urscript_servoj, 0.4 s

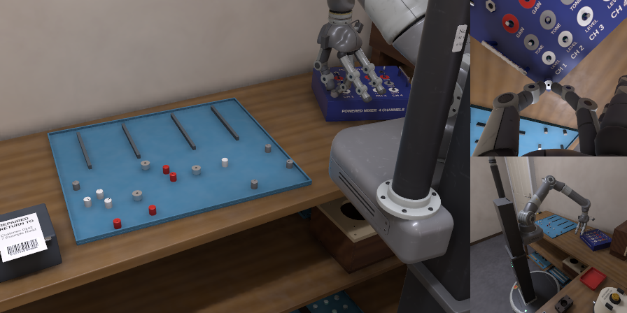R joints -26 52 -50 97 27 65 97, 615 -103 905, -4 -2 -100, -92 -40 5, 8, tips 0 -17 176, 30 125 156, 0 14 178, -30 124 158. Torso joints 787. Base. Camera -567 599 1549, 79 -28 -55, -33 -94 0
servoj([-0.4465, 0.9119, -0.8706, 1.6974, 0.4768, 1.1303, 1.6975])
rq_move(241)
set_thumb([0.000, -0.017, 0.176])
set_index([0.030, 0.125, 0.156])
set_middle([0.000, 0.014, 0.178])
set_ring([-0.030, 0.124, 0.158])
set_torso([0.787])
set_base([0.000, 0.000, 0.0000])

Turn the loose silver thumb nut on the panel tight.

servoj([-0.3226, 0.7843, -0.6505, 1.7323, 0.2972, 0.9653, 0.9906])
rq_move(240)
set_index([0.030, 0.125, 0.157])
set_middle([0.000, 0.015, 0.178])
set_ring([-0.030, 0.125, 0.157])
set_base([0.000, 0.000, -0.0001])
